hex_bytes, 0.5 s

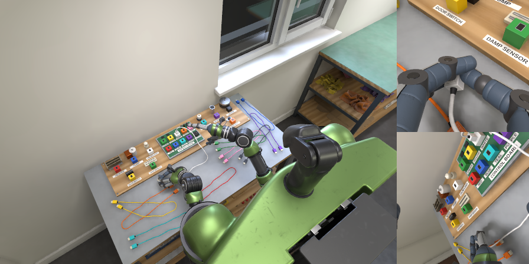R -10 971 732, -69 62 37, 63 77 -11, 126, tips 0 -75 145, 12 74 146, -12 74 146. L -209 1139 573, -82 56 14, 27 15 95, 0, tips 0 5 142, 12 4 143, -12 -19 148. Base. Camera 1995, -1 79 61, 100 2 0

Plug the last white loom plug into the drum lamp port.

80080080080080080000080080080080080080080080080070881B88C83394C8C4FFF800800800800800800800800800800800800
